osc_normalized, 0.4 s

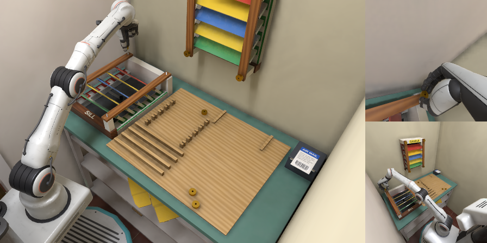R 856 124 184, 3 2 -100, 84 55 4, 19, tips 22 48 175, 33 88 178, 8 90 177, -14 60 80, -31 60 72. Base. Camera -261 -710 1034, 64 28 -72, 42 -91 2

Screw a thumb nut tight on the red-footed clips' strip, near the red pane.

[0.045, 0.001, -0.088, -0.001, 0.012, 0.012, 0.94, -0.006, 0.000, 0.001, 0.000, 0.000, 0.000, 0.000, 0.000, 0.000, 0.000, 0.000, 0.000, 0.000, 0.000, 0.000, 0.000, 0.000, 0.000]
